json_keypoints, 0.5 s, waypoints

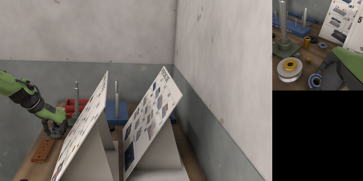R 325 -419 22, 25 23 -94, 67 -74 0, 21, tips 16 21 125, 15 70 125, 6 44 70, -10 41 62. Base. Camera -558 -1368 518, 80 54 -25, 57 -82 3
{"arm": {"points": [294.6, -446.7, 135.1, 311.3, -404.3, 22.2, 338.7, -434.4, 22.3], "thumb": [15.5, 21.0, 124.6], "index": [15.3, 69.6, 125.3], "middle": [6.0, 43.8, 69.6], "ring": [-9.8, 40.6, 62.0]}, "base": [0.0, 0.0, 0.000]}

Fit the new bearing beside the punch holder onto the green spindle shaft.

{"arm": {"points": [312.2, -436.9, 201.7, 338.6, -403.4, 88.8, 353.2, -424.4, 88.9], "thumb": [16.4, 35.6, 121.8], "index": [17.1, 54.7, 121.3], "middle": [6.0, 43.8, 65.1], "ring": [-9.7, 41.6, 57.5]}}
